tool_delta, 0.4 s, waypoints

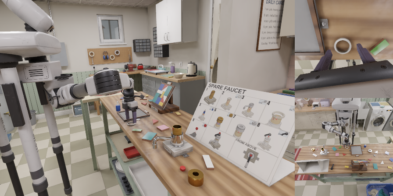R -124 400 986, 0 100 0, 60 0 -80, 72. Base. Camera 439, -1 26 96, 100 6 0

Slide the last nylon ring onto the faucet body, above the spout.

R502496524 B500500500
